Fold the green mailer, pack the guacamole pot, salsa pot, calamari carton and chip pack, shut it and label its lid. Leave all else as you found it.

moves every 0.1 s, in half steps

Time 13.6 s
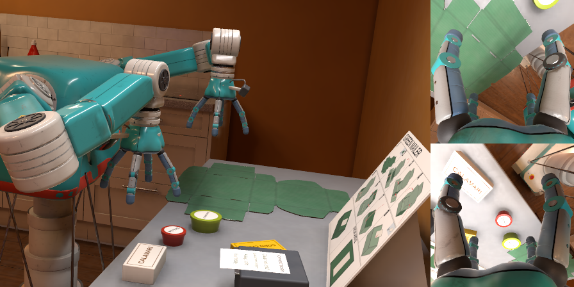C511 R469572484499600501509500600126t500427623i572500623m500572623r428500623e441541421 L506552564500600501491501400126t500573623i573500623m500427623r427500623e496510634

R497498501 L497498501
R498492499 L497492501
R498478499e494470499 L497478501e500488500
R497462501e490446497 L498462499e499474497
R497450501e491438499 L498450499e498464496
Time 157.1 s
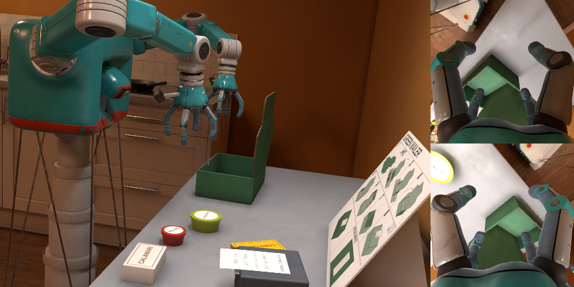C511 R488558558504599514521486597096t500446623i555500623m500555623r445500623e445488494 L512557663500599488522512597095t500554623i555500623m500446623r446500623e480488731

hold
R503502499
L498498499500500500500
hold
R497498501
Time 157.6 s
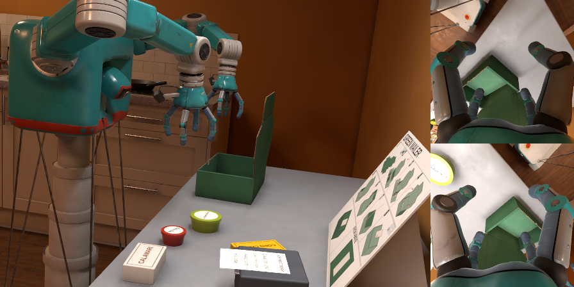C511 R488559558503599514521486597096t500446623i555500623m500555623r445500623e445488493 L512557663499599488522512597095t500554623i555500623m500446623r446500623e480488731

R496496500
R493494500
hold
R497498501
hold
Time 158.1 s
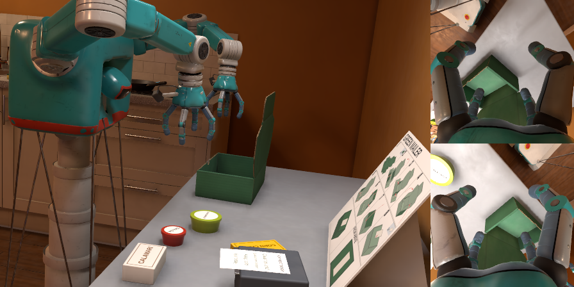C511 R488558558503599513521486597096t500446623i555500623m500555623r445500623e445488493 L512558663499599488522512597095t500554623i555500623m500446623r446500623e480488731

hold
R508512463497504501500t500498500i502500500m500501500r498500500e486516489 Le497510501
R518526427492506502500
R522532416492506502500t500498500
R524530417490506501500m500501500
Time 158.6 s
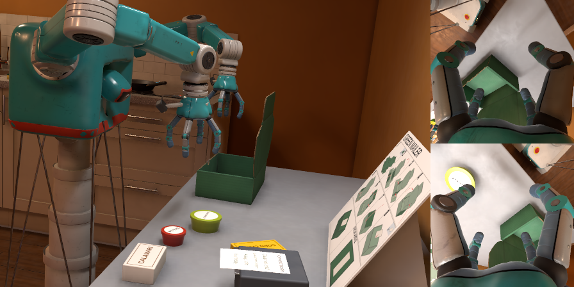C511 R492564543502600509526491596099t500444623i556500623m500556623r444500623e441492490 L512557662499599488522512597095t500554623i555500623m500446623r446500623e480489731

R522530416490506501500
R522530416492506502500
R522532416492506502500
R521528422490504501500
R512516453
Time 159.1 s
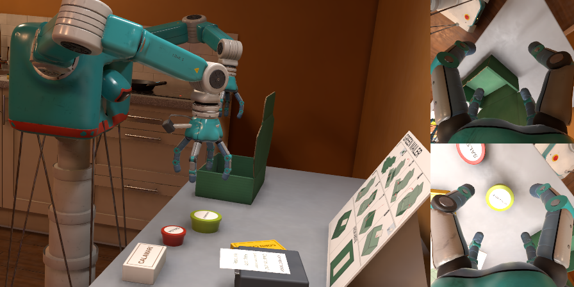C511 R498573521500600500530500595100t500444623i556500623m500556623r444500623e438496487 L512558662499599488522512597095t500554623i555500623m500446623r446500623e480489731

R502504485
hold
R497496501500502500500
hold
R501504503e507498504
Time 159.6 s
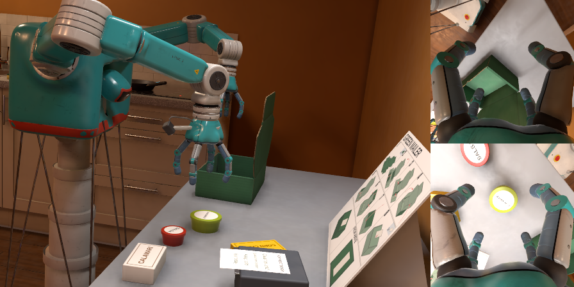C511 R499573520500600500531500595100t500444623i556500623m500556623r444500623e437497487 L512558663499599488522512597095t500554623i555500623m500446623r446500623e480489731

R507538511e523512509
R515570518e539528516
R514580515e537536515
R510566511
R502556504
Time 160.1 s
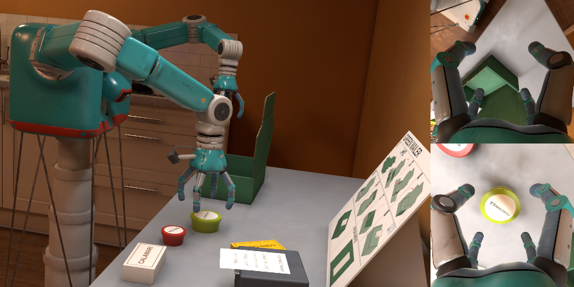C511 R502591524500600500531500595100t500444623i556500623m500556623r444500623e445504490 L512558663499599488522512597095t500554623i555500623m500446623r446500623e480489731

R500548500
R499540502
R497528501
R498514499
R498502499
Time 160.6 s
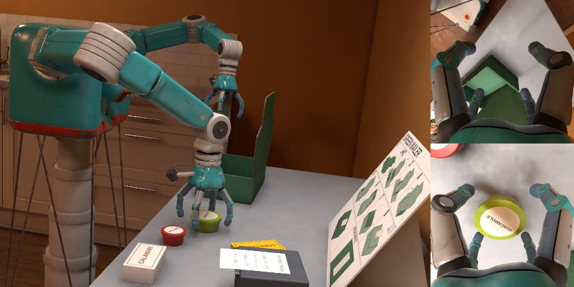C511 R502600524500600500531500595100t500444623i556500623m500556623r444500623e448509491 L512558663499599488522512597095t500554623i555500623m500446623r446500623e480489731

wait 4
R500496500
R502496501
hold
hold
hold
R497502498t500506500i496500500m500495500r504500500
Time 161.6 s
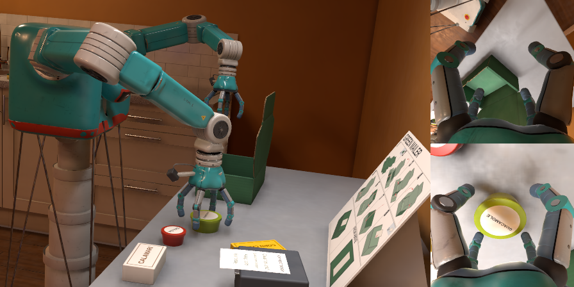C511 R502600524500600500531500595100t500444623i556500623m500556623r444500623e448509491 L512558663499599488522512597095t500554623i555500623m500446623r446500623e480489731

R497508498
R496506500i496500500m500495500r504500500
R496502500499498502500i496500500m500495500r504500500
Ri496500500m500495500r504500500
Rt500501500i496500500m500495500r505500500
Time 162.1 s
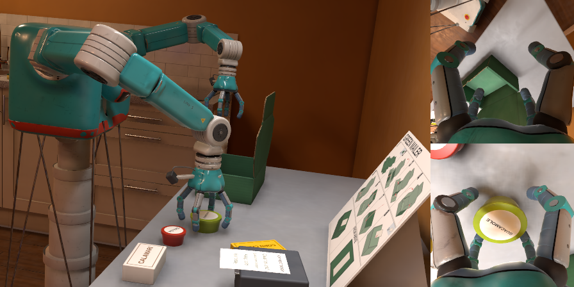C511 R502601523499600500530500595087t500449623i551500623m500550623r449500623e448510491 L512558663499599488522512597095t500554623i555500623m500446623r446500623e480489731

Rt500502500i495500500m500495500r505500500
R500498500t500503500i495500500m500495500r505500500
Rt500503500i495500500m500495500r505500500
R497498501t500503500i495500500m500495500r505500500
R497498501t500504500i495500500m500495500r505500500
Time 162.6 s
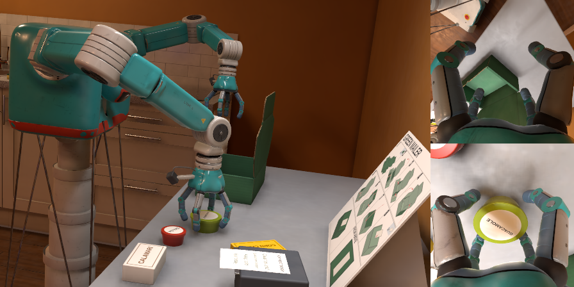C511 R502602523499600500530500595077t500453623i545500623m500543623r455500623e448510492 L512558663499599488522512597095t500554623i555500623m500446623r446500623e480489731

Rt500505500i495500500m500495500r501500500
Rt500505500i495500500m500495500r499500500
Rt500505500i495500500m500501500
Rt500505500i495500500m500501500
Rt500505500i495500500
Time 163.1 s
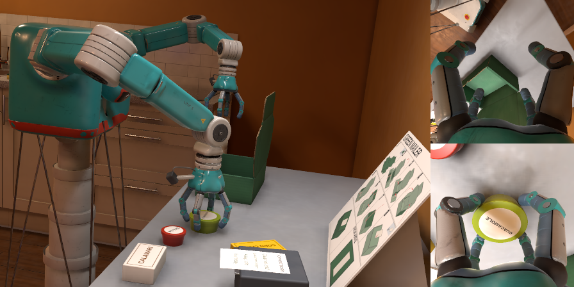C511 R502602523499600500530500595067t500460623i538500623m500540623r456500623e448510492 L512558663499599488522512597095t500554623i555500623m500446623r446500623e480489731

Rt500499500i495500500
Rt500499500i495500500
Rt500501500i498500500m500498500r502500500
Rt500508499i491500498m500490499r510500499
R500500500t500514497i484500495m500482496r519500497
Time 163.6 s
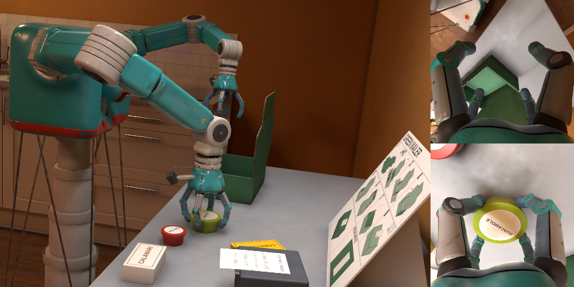C511 R502602523499600500530500595064t500462623i534500623m500539623r457500623e448510492 L512558663499599488522512597095t500554623i555500623m500446623r446500623e480489731

Rt500516496i479500492m500479494r523500495
R497498501t500514496i480500493
hold
Ri481500494
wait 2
R500480500501500498500
R499458502499502497500
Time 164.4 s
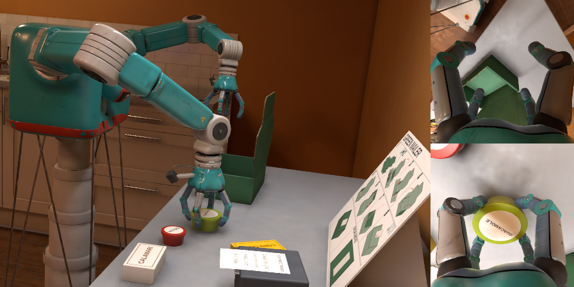C511 R502599523500600500530500595061t500464623i532500623m500538623r458500623e448510491 L512558662499599488522512597095t500554623i555500623m500446623r446500623e480489731

R499434502
R499414502e482454494
R497402501
R499404502502498501500
R501434510502494501500
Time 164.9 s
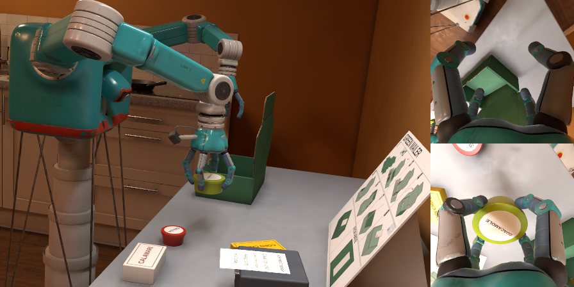C511 R502577524501600500530500596061t500464623i532500623m500538623r458500623e442499489 L512558663499599488522512597095t500554623i555500623m500446623r446500623e480489731

R506470522500490500500
R515490549500478500500
R524494577500466500500
R530494602500454500500e565504548
R535494617498448499500e574504563
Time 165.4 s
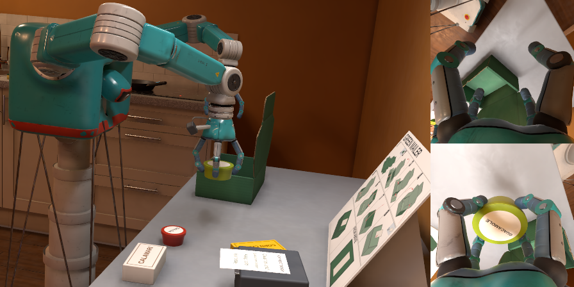C511 R508575543500600500499500600061t500464623i532500623m500538623r458500623e452499496 L512558662499599488522512597095t500554623i555500623m500446623r446500623e480489731

R538494628498444499500e578506577
R539496633500444500500e576512587
R539494630501448498500e568514592
R535494621501456498500e557514592
R527496602500470500500e543512584
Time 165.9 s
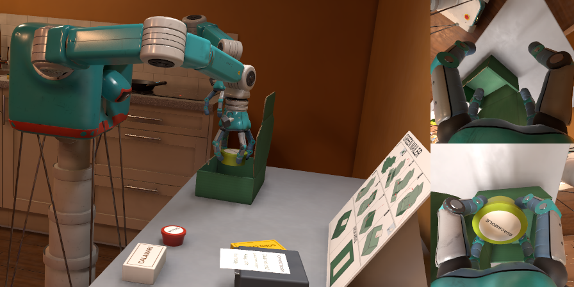C511 R518575578500600500453500588061t500464623i532500623m500538623r458500623e472502521 L512558663499599488522512597095t500554623i555500623m500446623r446500623e480489731

R523500586500482500500e534514576
R519522565501492498500e526524562
R513550548e520538549 Le500498500
R508580526e513554533
R502596508e507560520
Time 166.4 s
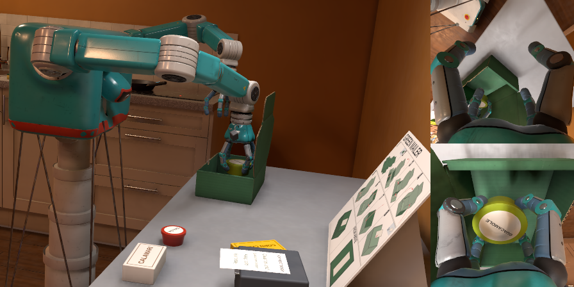C511 R523589592500600500448500586061t500464623i532500623m500538623r458500623e479511537 L512558663499599488522512597095t500554623i555500623m500446623r446500623e480489731

R499584502e504552516
R497560501e502534513
R497536501e500524507
R498518499
R498504499
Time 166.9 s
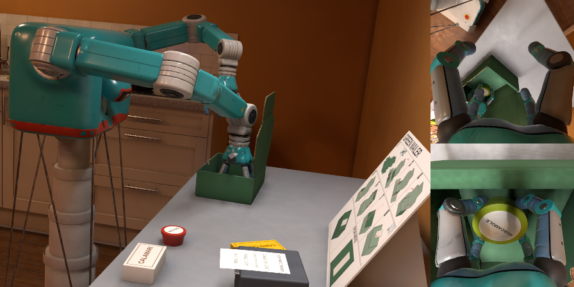C511 R523601592501600501448500586061t500464623i532500623m500538623r458500623e479520540 L512558663499599488522512597095t500554623i555500623m500446623r446500623e480489731

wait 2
R498500499t500510498i486501496m500485497r517501497
Rt500503499i495500499m500495499r506500499
Rt500499500i501500500m500501500r499500500
Rt500498500i502500500m500502500r498500500
Rt500497500i503500500m500503500r497500500
Rt500496500i504500500m500504500r496500500
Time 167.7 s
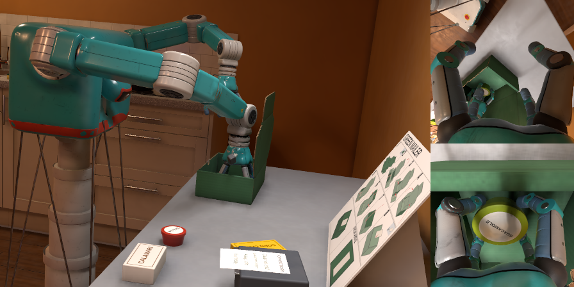C511 R523602592501600501448500586067t500461623i535500623m500541623r455500623e479520540 L512558663499599488522512597095t500554623i555500623m500446623r446500623e480489731

Rt500489500i515500500m500510500r490500500
Rm500508500r493500500
Rr497500500
Ri505500500m500502500r502500500
hold
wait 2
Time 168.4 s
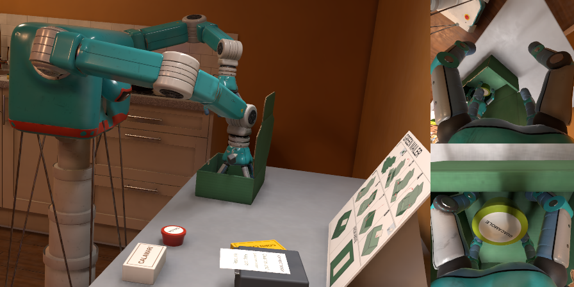C511 R523602592501600501449500586086t500451623i549500623m500549623r450500623e479520540 L512558663499599488522512597095t500554623i555500623m500446623r446500623e480489731

R499484502
R499468502499498502500
R498448499
R498428499
R497400501e499440490
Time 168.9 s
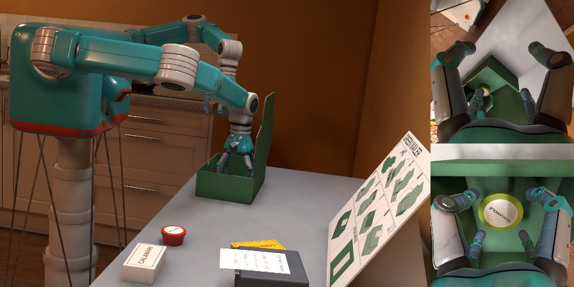C511 R523591592500600500448500585086t500451623i550500623m500549623r450500623e479514538 L512558663499599488522512597095t500554623i555500623m500446623r446500623e480489731

R497384501
R497412498
R496454495500502500500
R494482490500504500500
R490492482500506500500
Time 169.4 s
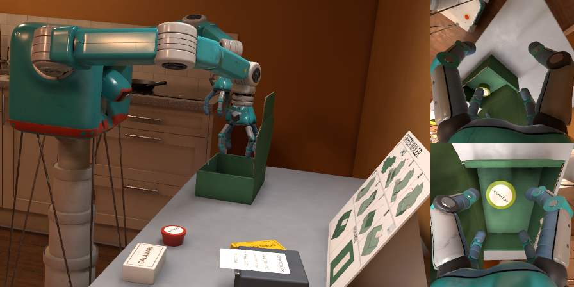C511 R522573591500600500449500586086t500451623i550500623m500549623r450500623e478503535 L512558663499599488522512597095t500554623i555500623m500446623r446500623e480489731

R483498469500508500500
R481498458500512500500
R476498451500516500500
R472498441500518500500e474486445
R467498431500520500500e469484439
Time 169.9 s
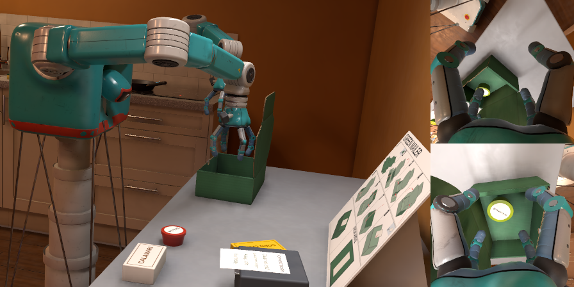C511 R517573579500600500460500592086t500451623i550500623m500549623r450500623e473501523 L512558663499599488522512597095t500554623i555500623m500446623r446500623e480489731

R463498422499524502500e459486431
R460498415499526502500e453486430
R456498406500528500500
R452498397500532500500
R447498389500534500500
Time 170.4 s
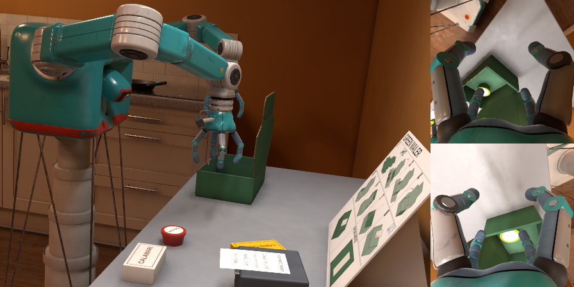C511 R506573554500600500486500599086t500451623i550500623m500549623r450500623e458498502 L512558663499599488522512597095t500554623i555500623m500446623r446500623e480489731

R443498380500536500500
R442498375499538502500e401488432
R438498365499542502500e393486441
R434498361500544500500e385486450
R431500354500544500500
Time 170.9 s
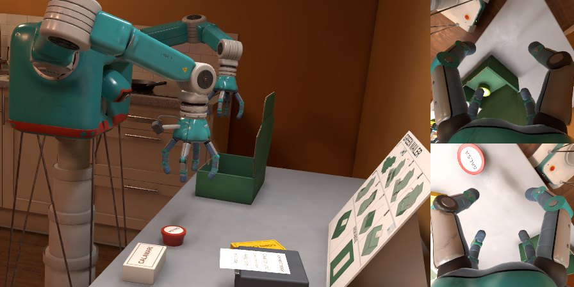C511 R489573517500600500524500597086t500451623i550500623m500549623r450500623e429495484 L512558663499599488522512597095t500554623i555500623m500446623r446500623e480489731

R433498358500542500500
R457498412500526500500
R486498473499508502500
hold
R502498501
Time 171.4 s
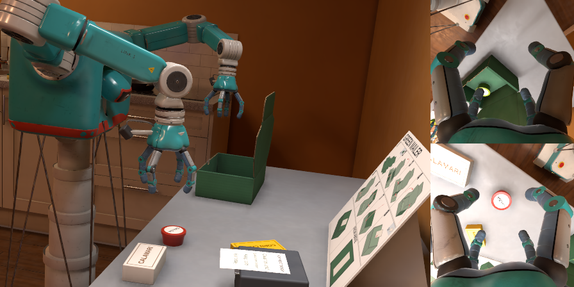C511 R481573498500600500543500590086t500451623i550500623m500549623r450500623e415494480 L512558663499599488522512597095t500554623i555500623m500446623r446500623e480489731

R500504500
R511536504
R524570510
R525578508501500498500
R514568504 L500498500
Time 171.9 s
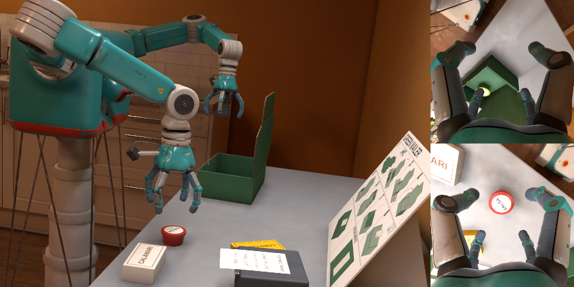C511 R485586499500600500543500590086t500451623i550500623m500549623r450500623e423499481 L512558663499599488522512597095t500554623i555500623m500446623r446500623e480489731

R503556502
R499548502e523516504
R500540500
R500530500
R497516501
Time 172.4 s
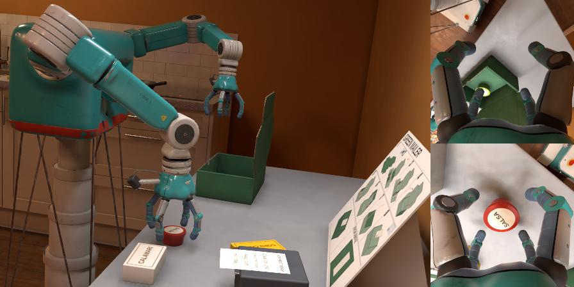C511 R485600499500600500543500590086t500451623i550500623m500549623r450500623e428504482 L512558663499599488522512597095t500554623i555500623m500446623r446500623e480489731

hold
hold
hold
R500500500t500506500i495500500m500494500r505500500
R500504500
R497504501i495500500r505500500
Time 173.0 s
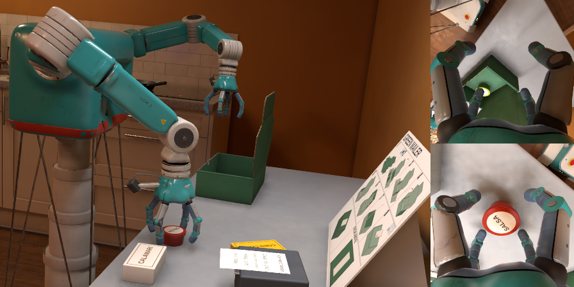C511 R485601499500600500543500590078t500455623i547500623m500546623r453500623e429505482 L512558663499599488522512597095t500554623i555500623m500446623r446500623e480489731

R497502501t500505500i495500500m500495500r505500500
Rt500504500i495500500m500495500r505500500
Rt500504500i495500500m500495500r505500500
R500498500t500504500i495500500m500495500r505500500
Rt500504500i495500500m500495500r505500500
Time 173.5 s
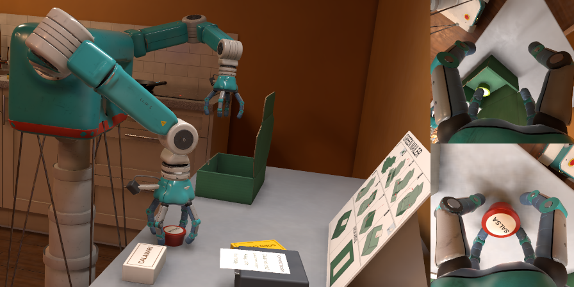C511 R485602500500600500543500590066t500460623i540500623m500539623r459500623e429505482 L512558663499599488522512597095t500554623i555500623m500446623r446500623e480489731

Rt500504500i495500500m500495500r505500500
Rt500504500i495500500m500495500r505500500
Rt500504500i495500500m500495500r505500500
Rt500504500i495500500m500495500r505500500
Rt500504500i495500500m500495500r505500500
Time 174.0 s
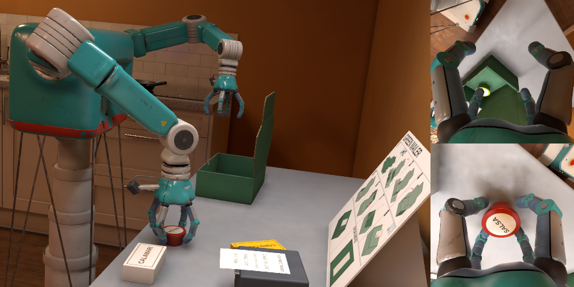C511 R485602500500600500543500590053t500467623i534500623m500533623r466500623e429505482 L512558663499599488522512597095t500554623i555500623m500446623r446500623e480489731

Rt500504500i495500500m500495500r505500500
Rt500504501i495500500m500495500r506500500
Rt500504501i495500500m500495500r506500500
Rt500499500i495500500m500501500r501500500
Rt500503499i496500499m500496499r505500498
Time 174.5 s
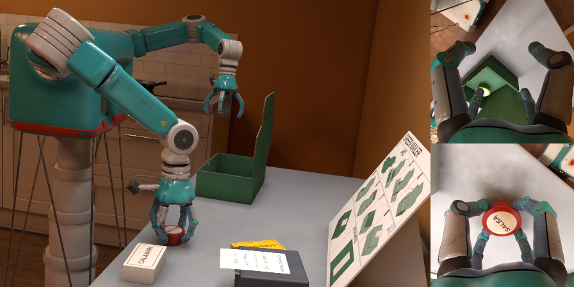C511 R485602500500600500543500590047t500470624i528500624m500530624r470500624e429505482 L512558663499599488522512597095t500554623i555500623m500446623r446500623e480489731

Rt500509497i489500496m500488496r513500495
R498500499t500514495i482500492m500480492r521500492
Rt500515494i480500491m500479491r522500491
R497500501497500501500
Rt500513495i481500492
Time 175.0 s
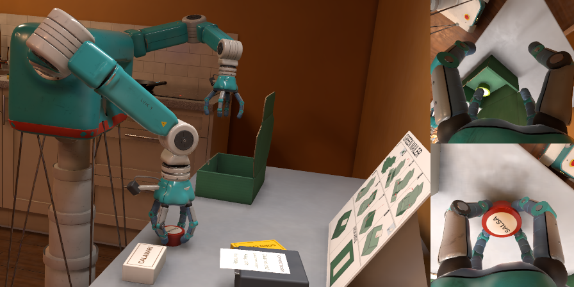C511 R485602499500600499543501590042t500472623i527500623m500527622r472500623e429505482 L512558663499599488522512597095t500554623i555500623m500446623r446500623e480489731

R499498502500500500500m500480492
hold
hold
R498480499
R498460499
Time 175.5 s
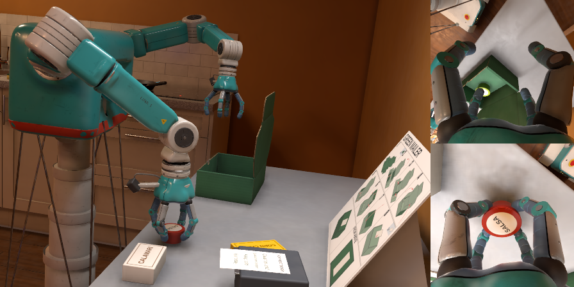C511 R485600499500600500544500590042t500472623i527500623m500528622r472500623e429504482 L512558663499599488522512597095t500554623i555500623m500446623r446500623e480489731

R497436501
R497418501
R497402501
R497402501
R501434505502498501500
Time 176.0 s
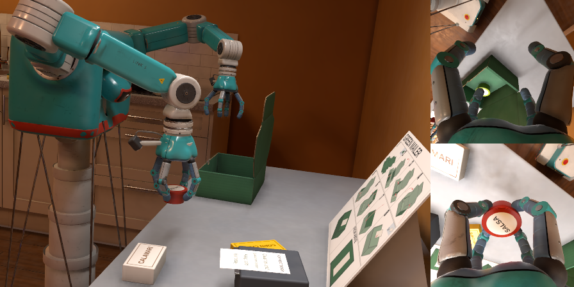C511 R485577500500600500543500590042t500472623i527500623m500528622r472500623e420496481 L512558663499599488522512597095t500554623i555500623m500446623r446500623e480489731

R505470515502494501500
R514490532500488500500
R522496553500480500500e536496510
R529496573500472500500e551496516
R536496589500466500500
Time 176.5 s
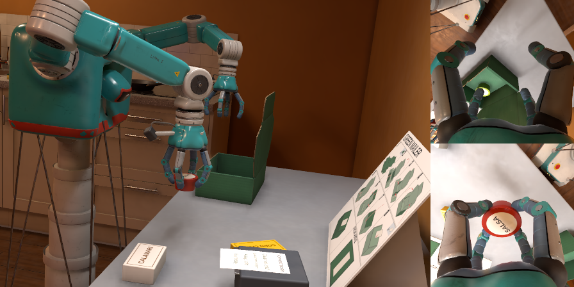C511 R491575513500600500526500597042t500472623i527500623m500527622r472500623e428495483 L512558663499599488522512597095t500554623i555500623m500446623r446500623e480489731

R541498603500460500500
R544496613500458500500
R548496622500454500500
R550496627501454498500e597508567
R550496627501456498500e592506576
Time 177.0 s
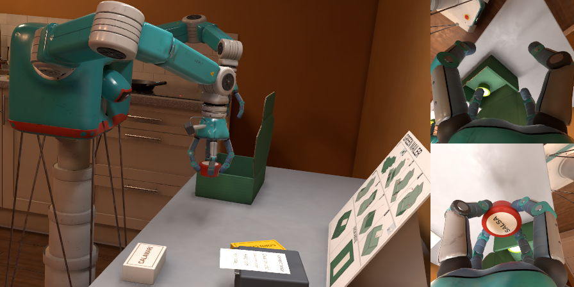C511 R504575546500600500484500599042t500472623i527500623m500528622r472500623e452498496 L512558663499599488522512597095t500554623i555500623m500446623r446500623e480489731

R551496626501456498500e587512585
R548496622501460498500e578516588
R545496615500466500500e568518592
R541494606500472500500e556516589
R535496593501478498500e544514582
